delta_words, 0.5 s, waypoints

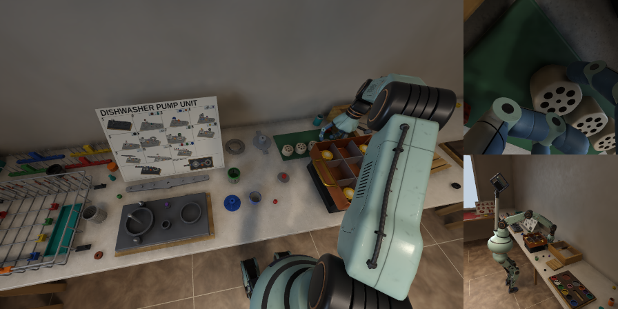R 459 640 524, -19 98 -11, -85 -22 -49, 49, tips 0 28 102, 30 17 148, -31 18 148. Base. Head -10 55. Camera 674, 0 82 57, 100 0 0

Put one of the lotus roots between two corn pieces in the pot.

R up 17 close 4i497500501m503499502 E501500
